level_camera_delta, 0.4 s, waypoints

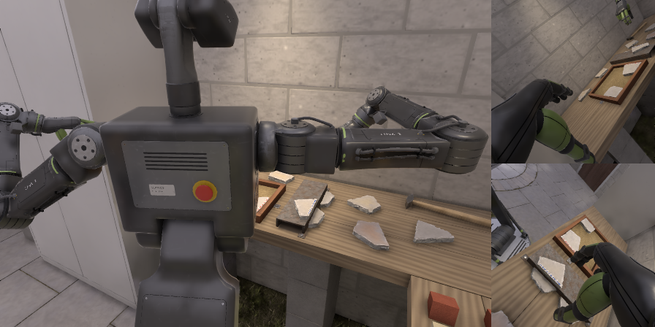R 282 376 837, 0 100 -1, -98 0 21, 82, tips 15 -2 124, 24 95 125, 7 95 125, -10 40 66, -22 39 60. L -531 320 897, 41 88 24, -77 47 -43, 96, tips 15 12 123, 21 -106 124, 4 -106 125, -13 -107 122, -28 -104 102. Base. Camera 603, -1 41 91, 100 2 0

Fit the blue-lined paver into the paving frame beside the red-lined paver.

R500500500500500500499t500500501i500500500m500500500r499500500l501500500 L500500500500500500500 B511579509
